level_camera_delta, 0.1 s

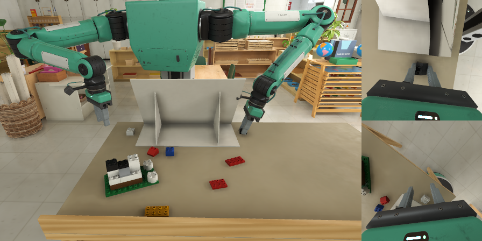R -309 364 733, 0 100 1, -72 0 70, 46. L 273 455 811, -28 96 3, 10 0 100, 31. Base. Camera 1211, -1 45 89, 100 1 0

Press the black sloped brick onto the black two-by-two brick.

R500500500 L502489493500502500487 B500500500
